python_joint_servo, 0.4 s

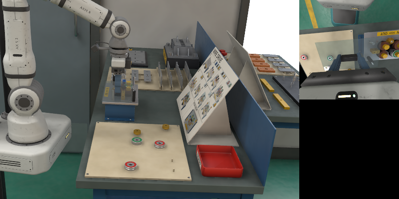R joints -16 -7 125 0 62 7, 379 91 161, 0 0 -100, -16 99 0, 49. Torso joints 411. Base. Camera 641 -1261 685, -10 92 -38, 99 13 6
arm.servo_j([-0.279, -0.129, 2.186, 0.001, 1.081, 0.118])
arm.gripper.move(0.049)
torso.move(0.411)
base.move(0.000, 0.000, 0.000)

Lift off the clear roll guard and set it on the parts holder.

arm.servo_j([-0.049, -0.058, 2.315, -0.009, 0.884, -0.106])
arm.gripper.move(0.039)
